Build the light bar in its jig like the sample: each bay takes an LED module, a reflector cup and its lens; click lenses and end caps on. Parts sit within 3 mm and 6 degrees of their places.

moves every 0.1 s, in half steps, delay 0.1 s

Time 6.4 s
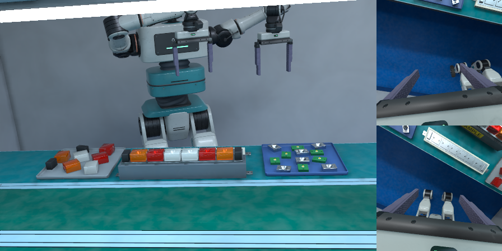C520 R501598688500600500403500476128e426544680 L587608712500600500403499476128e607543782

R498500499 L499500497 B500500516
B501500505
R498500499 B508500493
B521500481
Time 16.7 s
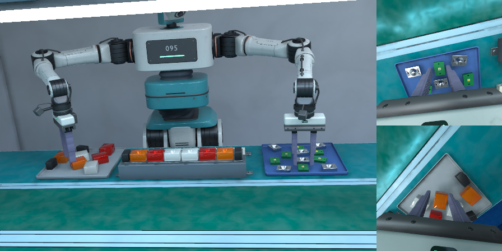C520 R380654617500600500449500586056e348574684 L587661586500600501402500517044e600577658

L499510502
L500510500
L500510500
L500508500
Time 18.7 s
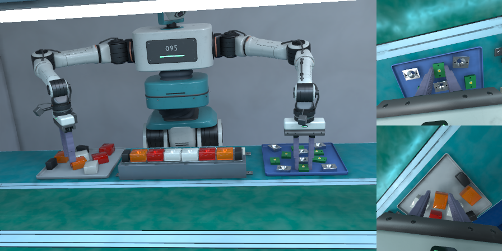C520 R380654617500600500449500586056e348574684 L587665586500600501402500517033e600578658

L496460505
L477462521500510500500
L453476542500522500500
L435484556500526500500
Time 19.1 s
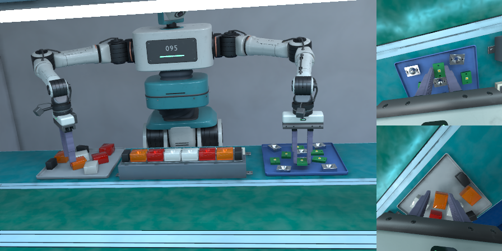C520 R380654617500600500449500586056e348574684 L584658590501600500403501523033e603576662

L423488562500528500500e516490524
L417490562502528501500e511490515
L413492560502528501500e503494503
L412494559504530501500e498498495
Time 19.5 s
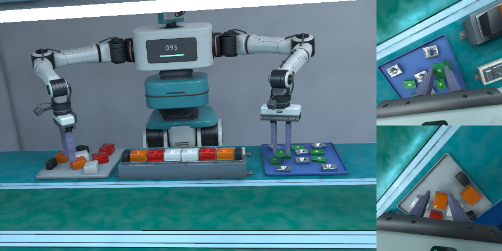C520 R380655617500600500449500586056e348574684 L567655603501600499410502543033e606574666

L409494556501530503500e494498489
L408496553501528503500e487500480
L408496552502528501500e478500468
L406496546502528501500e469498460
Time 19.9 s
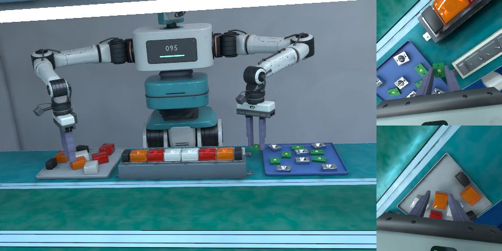C520 R380654617500600500449500586056e348574684 L546654616501600499422501562033e603573662

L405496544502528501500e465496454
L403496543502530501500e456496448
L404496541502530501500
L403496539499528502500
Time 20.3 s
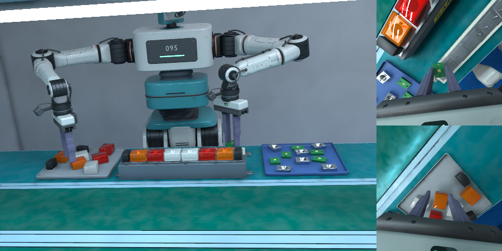C520 R380655617500600500449500586056e348574684 L525653626501600500438501578033e592573650

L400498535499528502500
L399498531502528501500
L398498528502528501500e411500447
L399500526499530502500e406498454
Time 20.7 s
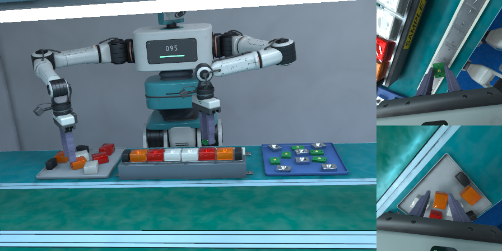C520 R380654617500600500449500586056e348574684 L503653633501600500456500590033e574574637

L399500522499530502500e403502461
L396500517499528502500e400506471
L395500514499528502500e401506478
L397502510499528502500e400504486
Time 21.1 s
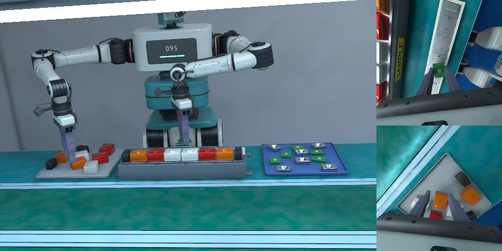C520 R380654617500600500449500586056e348574684 L480653638501600500478501597033e551574630

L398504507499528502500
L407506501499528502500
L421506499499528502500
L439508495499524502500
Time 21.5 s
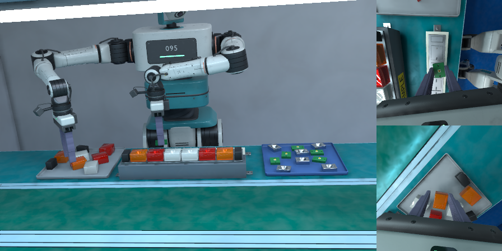C520 R380654617500600500449500586056e348574684 L459654640501600500499500600033e530576630

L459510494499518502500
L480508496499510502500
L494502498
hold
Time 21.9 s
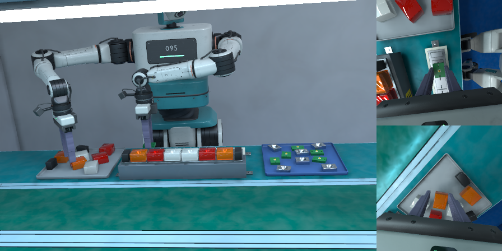C520 R380654617500600500449500586056e348574684 L451655639500600500511500599033e525578631

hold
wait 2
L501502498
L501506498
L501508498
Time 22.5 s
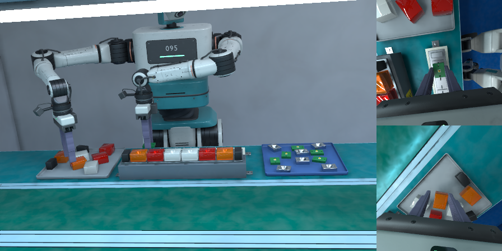C520 R380654617500600500449500586056e348574684 L451656639500600499511501599033e525578631

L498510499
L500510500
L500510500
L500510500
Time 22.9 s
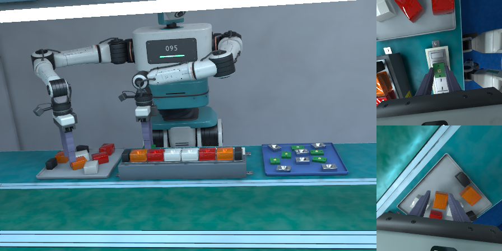C520 R380654617500600500449500586056e348574684 L451658639500600500511500599033e525579631

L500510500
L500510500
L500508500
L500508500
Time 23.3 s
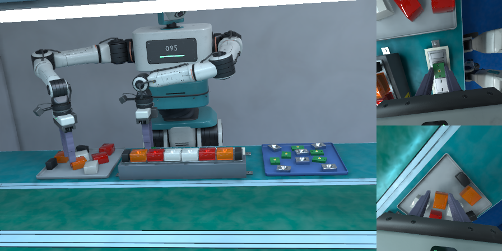C520 R380654617500600500449500586056e348574684 L451660639500600500511500599033e525580631

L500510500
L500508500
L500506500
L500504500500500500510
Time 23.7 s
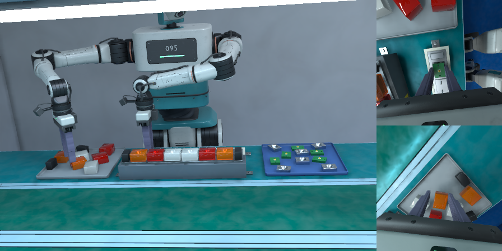C520 R380654617500600500449500586056e348574684 L451662639500600500511500599033e525581631

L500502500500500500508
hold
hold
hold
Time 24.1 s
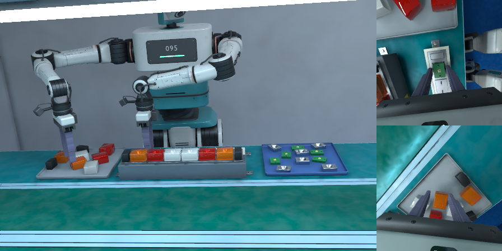C520 R380654617500600500449500586056e348574684 L451662639500600500511500599041e525581631

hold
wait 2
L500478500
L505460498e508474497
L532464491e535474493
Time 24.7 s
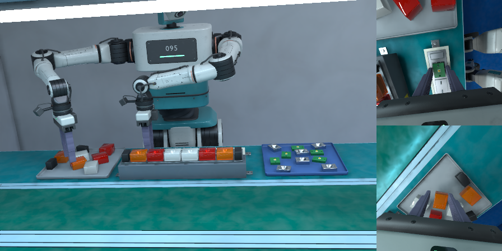C520 R380654617500600500449500586056e348574684 L451659639500600499511501599041e526579631

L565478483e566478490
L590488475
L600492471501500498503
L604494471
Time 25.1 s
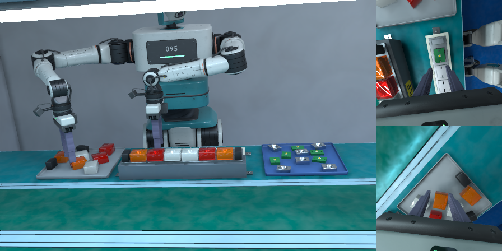C520 R380654617500600500449500586056e348575684 L467654634500600499511501599041e544575629

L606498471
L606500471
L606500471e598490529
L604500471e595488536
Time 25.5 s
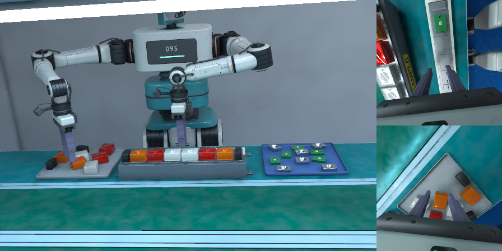C520 R380654617500600500449500586056e348574684 L490654628500600499511501599044e567574634

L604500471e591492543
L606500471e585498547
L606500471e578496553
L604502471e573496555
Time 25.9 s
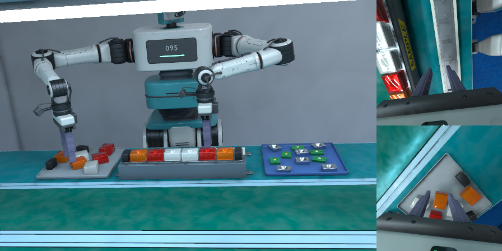C520 R380654617500600500449500586056e348574684 L514654621500600499511501599044e587573645

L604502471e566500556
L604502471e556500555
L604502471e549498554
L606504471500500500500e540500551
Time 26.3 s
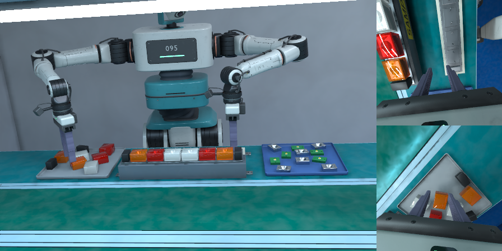C520 R380654617500600500449500586056e348574684 L537654614500600500511500599044e600573657

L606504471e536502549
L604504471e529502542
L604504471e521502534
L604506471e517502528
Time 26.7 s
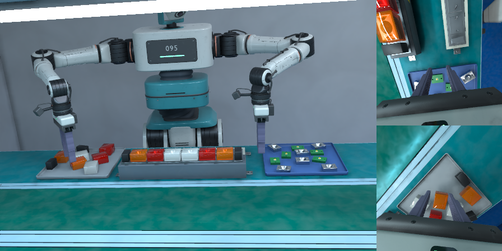C520 R380654617500600500449500586056e348574684 L558655608499600500511500599044e606573665

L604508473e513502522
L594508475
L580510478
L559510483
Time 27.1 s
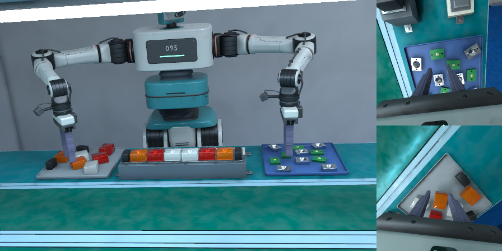C520 R380654617500600500449500586056e348574684 L580656602499600500511500599044e609574671

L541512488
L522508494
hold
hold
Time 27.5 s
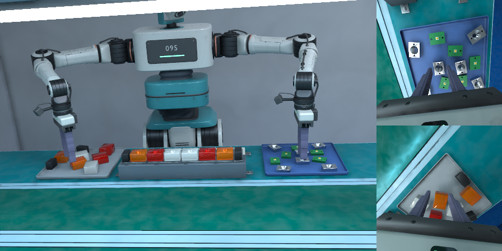C520 R380654617500600500449500586056e348574684 L590659600499600500511500599044e609575671

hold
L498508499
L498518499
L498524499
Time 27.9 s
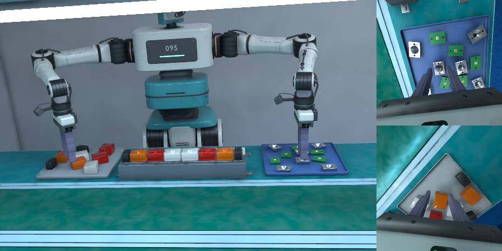C520 R380654617500600500449500586056e348574684 L590660599500600499511501599044e608575670

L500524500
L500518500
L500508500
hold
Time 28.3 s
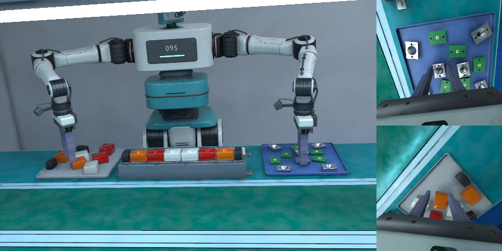C520 R380654617500600500449500586056e348574684 L590664599500600500511500599044e608576670

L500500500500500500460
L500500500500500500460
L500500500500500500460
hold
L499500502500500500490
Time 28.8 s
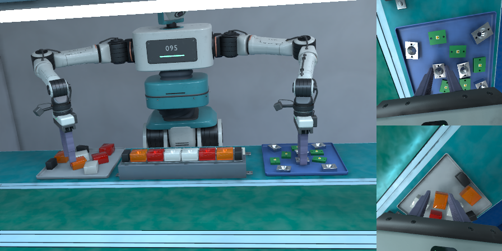C520 R380654617500600500449500586056e348574684 L590664599500600500511500599033e608576670

L499500502500500500490
L500500500500500500490
hold
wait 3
L500478500
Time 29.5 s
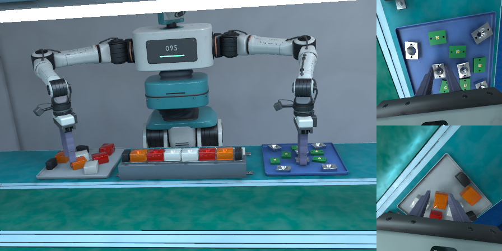C520 R380654617500600500449500586056e348574684 L590664599500600500511500599033e608576670

L495460502
L468462509
L435474517
L413482523e496490490
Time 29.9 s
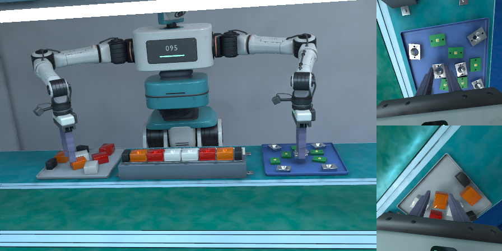C520 R380654617500600500449500586056e348574684 L585657601500600499511501599033e609575671

L401486527e492490482
L396490529e488494476
L394492529e481498471
L394492529e476498462
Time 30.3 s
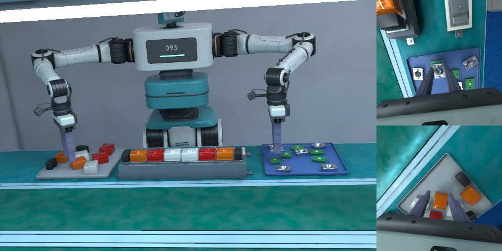C520 R380655617500600500449500586056e348574684 L563654607501600499511501599033e606573666

L396494529e468496455
L396494529e462492450
L394494529e460496449
L394494529e451498446
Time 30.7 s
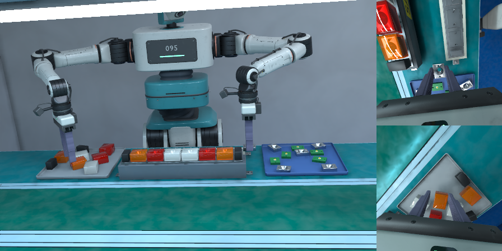C520 R380655617500600500449500586056e348574684 L539653614501600499511501599033e598572655

L395496531
L396496529
L394498529
L394498529
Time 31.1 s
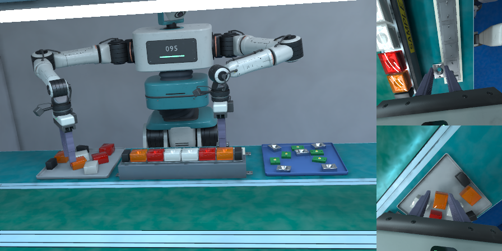C520 R380654617500600500449500586056e348574684 L516652620501600499511500599033e583572643

L394498529
L394498529e408498457
L396500529e407500463
L396500527e406504471
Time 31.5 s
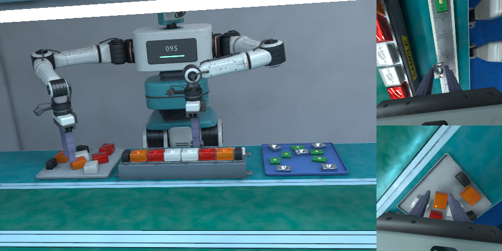C520 R380654617500600500449500586056e348574684 L492652627501600500511500599033e563573633

L396500529e403504478
L396502529e399506483
L396502527e397506493
L406504525
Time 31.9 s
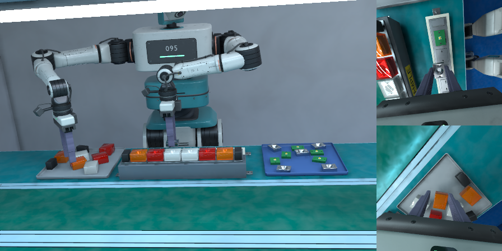C520 R380654617500600500449500586056e348574684 L469652634501600500511500599033e539574629

L420508522
L439510517
L459510512
L478506506
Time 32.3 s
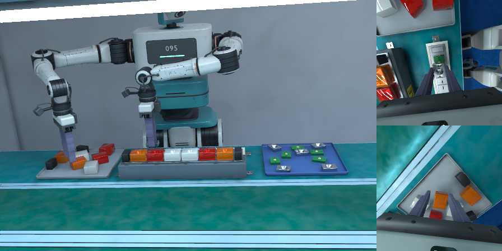C520 R380654617500600500449500586056e348574684 L453654638501600500511500599033e526576631

hold
hold
hold
hold
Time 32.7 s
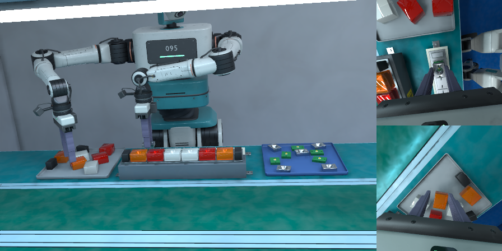C520 R380654617500600500449500586056e348574684 L451654639500600500511500599033e525576631

hold
L500504500
L503510499
L503512499
L500510500
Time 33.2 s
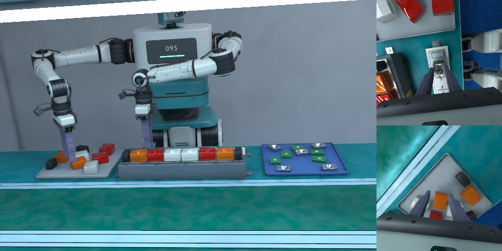C520 R380654617500600500449500586056e348574684 L451656639500600500511500599033e525577631

L500510500
L500510500
L500510500
L500510500
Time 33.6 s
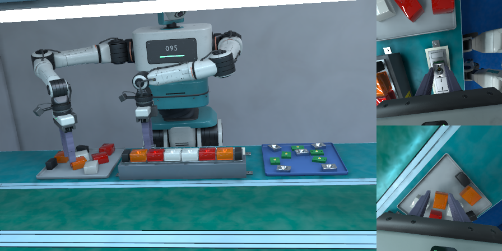C520 R380654617500600500449500586056e348574684 L451658639500600500511500599033e525579631

L500508500
L500504500500500500510
L500502500500500500508
hold
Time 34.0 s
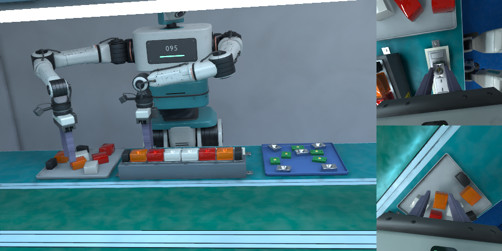C520 R380654617500600500449500586056e348574684 L451659639500600500511500599043e525579631

hold
hold
hold
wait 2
L500480500
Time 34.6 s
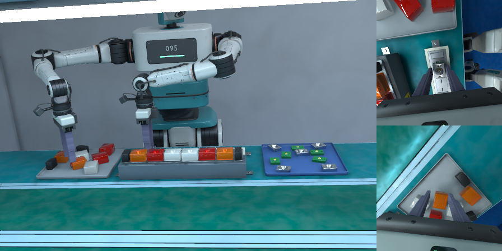C520 R380654617500600500449500586056e348574684 L451659639500600500511500599041e525579631

L504462500500498500500
L529464497500486500500e528474494
L559476493500474500500e555480492
L582486490500468500500e578486493
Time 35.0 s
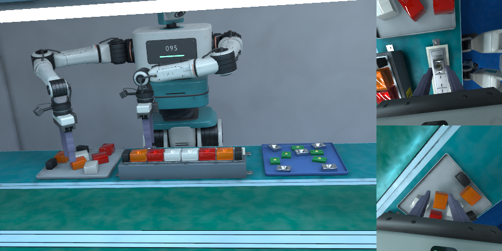C520 R380654617500600500449500586056e348574684 L456653638500600499503501600041e532575630

L595492484500466500503e591492498
L598498481503466499500e598496503
L600500482503466499500e594494512
L601500480501464498500
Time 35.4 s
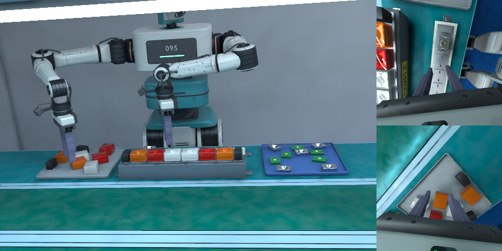C520 R380654617500600500449500586056e348574684 L476651634500600500477500597044e554573631

L600500477501464498500
L598502477501466498500
L598504475501466498500
L597504474501466498500
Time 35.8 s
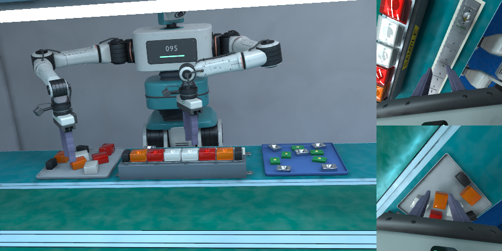C520 R380654617500600500449500586056e348574684 L498652629500600500452500588044e575573638

L597504474501466498500e578496546
L597504472500464500500e570492552
L596504470500464500500
L595506467501466498500
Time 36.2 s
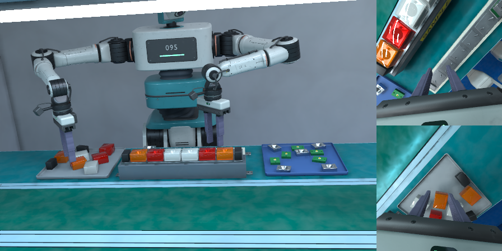C520 R380655617500600500449500586056e348574684 L520652623500600500430500571044e592573649

L595506467501466498500
L595508467501464498500
L593508466498464499500
L594508464498466499500
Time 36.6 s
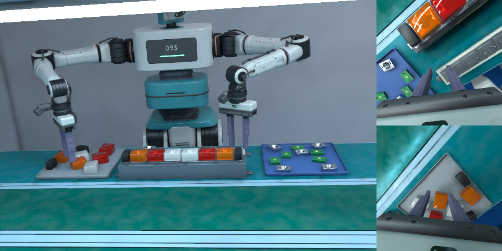C520 R380654617500600500449500586056e348574684 L541654615500600500413500550044e602574660

L592510464501466498500
L581512465501466498500e514498519
L568512469498466499500e509496514
L551512475498470499500
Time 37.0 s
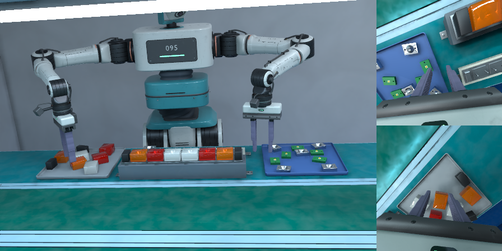C520 R380655617500600500449500586056e348574684 L560656607500600501403500525044e606574666

L535514484501478498500
L518510492501488498500
L505502498
L500498500498500499500
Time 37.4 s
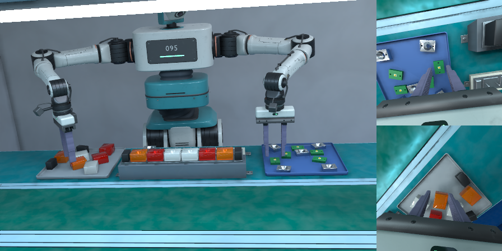C520 R380654617500600500449500586056e348574684 L567659604500600501401500511044e606575666

hold
R502500501500500500496
R507494509500504500500
R511490515500506500500
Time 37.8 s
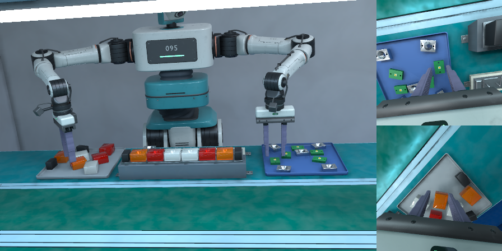C520 R380654617500600500449500586056e348574684 L567658604500600500401500511044e606575666

R512498518500506500500
R511508515500506500500
R507508509
hold
